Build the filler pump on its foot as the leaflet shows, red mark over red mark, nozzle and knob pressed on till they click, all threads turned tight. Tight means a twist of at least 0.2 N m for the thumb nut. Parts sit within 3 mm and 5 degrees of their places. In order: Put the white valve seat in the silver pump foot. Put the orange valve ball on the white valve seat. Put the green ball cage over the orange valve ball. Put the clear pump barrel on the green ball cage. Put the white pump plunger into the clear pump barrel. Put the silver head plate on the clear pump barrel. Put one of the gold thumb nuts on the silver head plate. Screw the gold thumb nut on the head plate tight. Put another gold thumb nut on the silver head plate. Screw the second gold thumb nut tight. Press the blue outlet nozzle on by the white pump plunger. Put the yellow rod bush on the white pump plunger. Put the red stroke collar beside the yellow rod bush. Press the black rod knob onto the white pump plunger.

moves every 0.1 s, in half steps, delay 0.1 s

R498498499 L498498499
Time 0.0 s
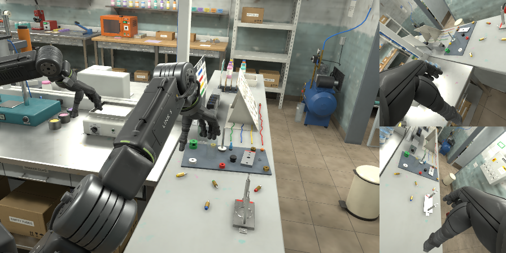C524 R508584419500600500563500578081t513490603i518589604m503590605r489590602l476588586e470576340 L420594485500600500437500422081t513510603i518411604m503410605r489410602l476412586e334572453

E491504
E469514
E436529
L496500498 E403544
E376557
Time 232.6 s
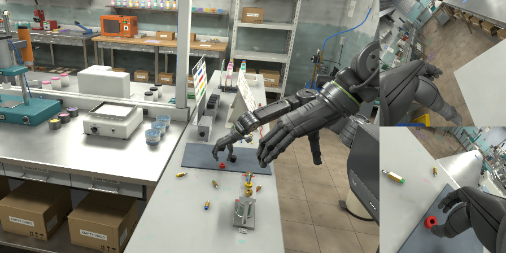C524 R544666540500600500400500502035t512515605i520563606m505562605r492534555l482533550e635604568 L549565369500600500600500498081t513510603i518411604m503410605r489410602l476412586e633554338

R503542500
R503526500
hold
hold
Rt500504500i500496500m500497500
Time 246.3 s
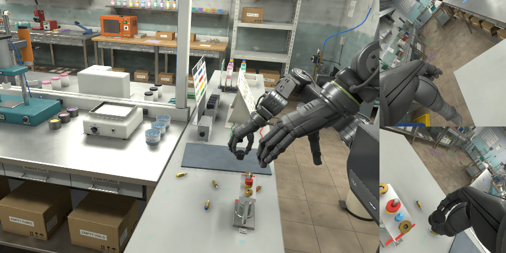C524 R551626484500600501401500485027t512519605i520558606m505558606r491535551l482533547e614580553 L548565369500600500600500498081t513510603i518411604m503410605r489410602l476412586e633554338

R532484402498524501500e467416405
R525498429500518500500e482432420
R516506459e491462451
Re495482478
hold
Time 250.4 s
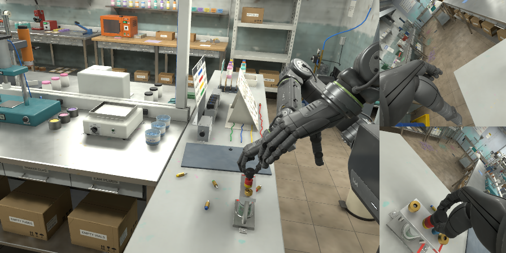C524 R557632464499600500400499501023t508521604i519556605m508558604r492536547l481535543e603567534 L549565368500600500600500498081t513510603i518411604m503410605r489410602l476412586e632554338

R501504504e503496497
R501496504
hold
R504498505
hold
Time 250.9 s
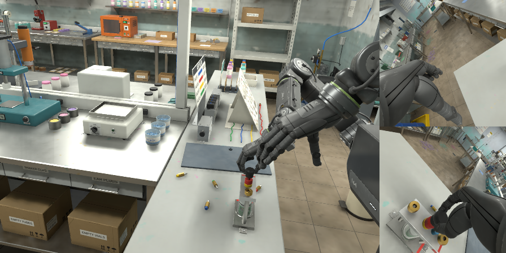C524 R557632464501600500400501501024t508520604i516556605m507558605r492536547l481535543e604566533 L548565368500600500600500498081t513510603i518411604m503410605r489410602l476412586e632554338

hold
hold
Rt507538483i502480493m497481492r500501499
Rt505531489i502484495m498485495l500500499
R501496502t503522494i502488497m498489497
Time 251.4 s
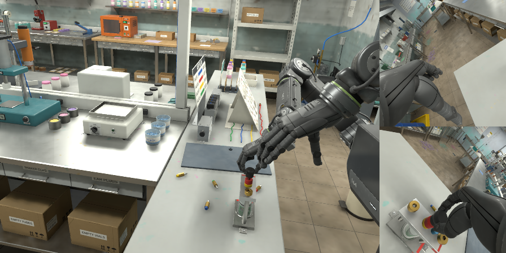C524 R557632464500600500400500501024t509520604i518556605m506558605r492536547l481535543e604566534 L548565368500600500600500498081t513510603i518411604m503410605r489410602l476412586e633554338

R501494502t502515497i499492498m500491498
Rt502513497i499493498m499493497
Rt503511498i499495499m500494498
Rt502510498i499496499m500495498r500499501l501500501
Rt502508499m500496499l501499502
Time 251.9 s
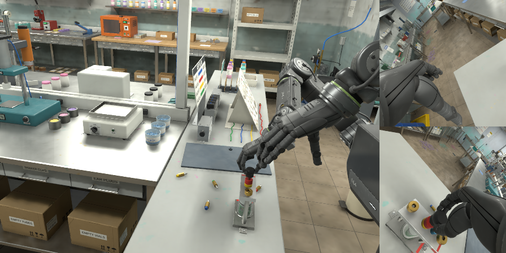C524 R557631464500600500400500501026t509519604i520556606m506558605r492537546l481535542e604566534 L548565368500600500600500498081t513510603i518411604m503410605r489410602l476412586e633554338

Rt502508499i500496499r500499502
Rt502507499r500499502l501499502
R503502500i500497499r500499502l500499502
R503504500r500499502
Rt501508499
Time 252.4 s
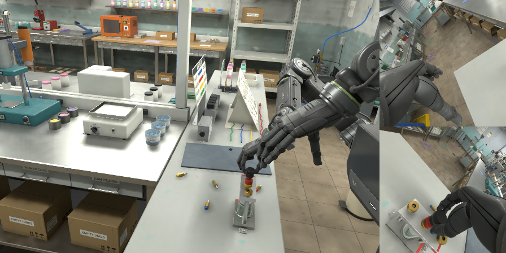C524 R557632464500600500400500501027t510518605i520556606m506558606r492535549l482534545e604566534 L548565368500600500600500498081t513510603i518411604m503410605r489410602l476412586e633554338

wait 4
R503502503
hold
hold
hold
Rt500504500i500498500m500498500
R501500502t500499500i500499500m500499500
R501496502i500501500m500501500
R501488502t500498500i500502500m500502500
R504472502t500498500i500503500m500503500
R504454502t500501500i500500499m500500499
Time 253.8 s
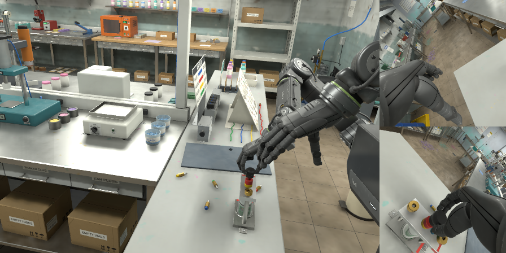C524 R557631464501600500400501501030t510516605i520557606m506559606r492535550l482534545e604566534 L548565368500600500600500498081t513510603i518411604m503410605r489410602l476412586e633554338

R509442511t500496500i500506500m500505500
R514440524t502492500i500511500m500509500r500500502l500500501e534484524
R526450548i500512500m499510500r500499504e549494545
R538462572l500500501e561508566
R547470590l500500501e578514578
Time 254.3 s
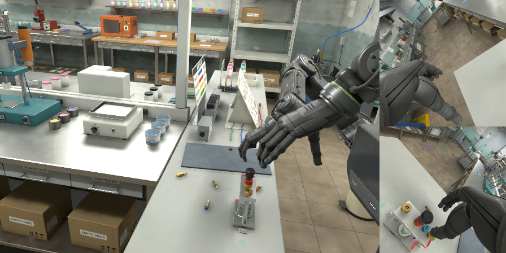C524 R559620468500600500400500501045t511510605i520568606m506568606r492534552l482533546e611563538 L548565368500600500600500498081t513510603i518411604m503410605r489410602l476412586e633554338

R552472597t501500500r500500502l500500501e591518578
R552472594l500500501e590530574
R551474585l500500501
R540480568l501499503
R529486551
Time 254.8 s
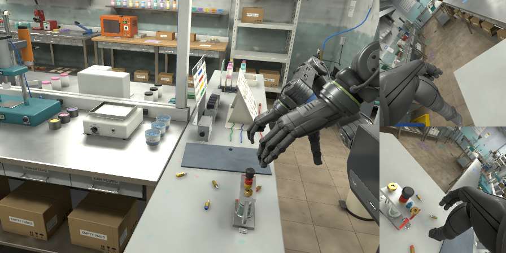C524 R569614488500600500400500501050t512508605i520571605m505570605r492534555l481533547e629569555 L549565369500600500600500498081t513510603i518411604m503410605r489410602l476412586e633554338

R517492530
hold
hold
hold
hold
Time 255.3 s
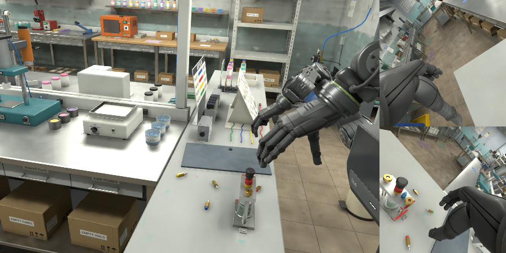C524 R573612495500600500400500501050t512508605i520571605m505570605r492534555l482532550e635575560 L548565369500600500600500498081t513510603i518411604m503410605r489410602l476412586e633554338

hold
hold
R502498499
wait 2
R503498500
hold
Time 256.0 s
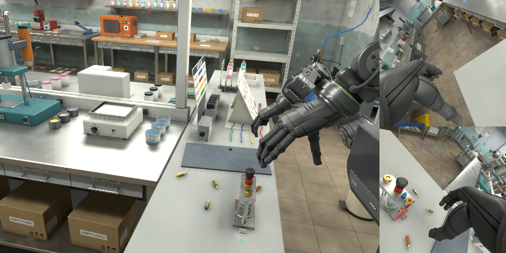C524 R573612495500600500400500501050t512508605i520571605m505570605r492534555l482532550e635574560 L548565369500600500600500498081t513510603i518411604m503410605r489410602l476412586e633554338

hold
hold
hold
hold
hold
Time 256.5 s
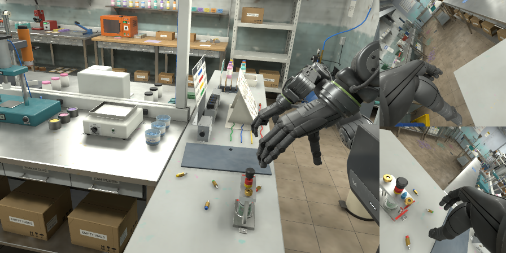C524 R573612495500600500400500501050t512508605i520571605m505570605r492534555l482532550e635574560 L549565369500600500600500498081t513510603i518411604m503410605r489410602l476412586e633554338

done
